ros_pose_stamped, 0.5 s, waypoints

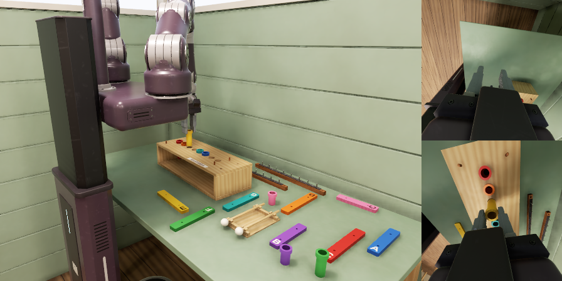R 340 105 941, 1 1 -100, 100 -6 1, 29. L 141 446 1015, 0 0 -100, 100 -6 0, 37. Base. Camera -427 -946 1298, 62 73 -30, 76 -65 0
right_pose: {position: {x: 0.3401, y: 0.1048, z: 0.9413}, orientation: {x: 0.730, y: 0.684, z: 0.006, w: 0.001}}
right_gripper: {position: 0.0293}
left_pose: {position: {x: 0.1410, y: 0.4455, z: 1.0153}, orientation: {x: -0.730, y: -0.684, z: 0.000, w: 0.001}}
left_gripper: {position: 0.0374}
base: {forward: 0.0000, left: 0.0000, turn_left: 0.000}

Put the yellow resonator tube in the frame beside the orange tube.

right_pose: {position: {x: 0.3380, y: 0.1034, z: 0.9277}, orientation: {x: 0.729, y: 0.684, z: 0.006, w: 0.001}}
right_gripper: {position: 0.0193}
left_pose: {position: {x: 0.1410, y: 0.4454, z: 1.0154}, orientation: {x: -0.730, y: -0.684, z: 0.000, w: 0.002}}
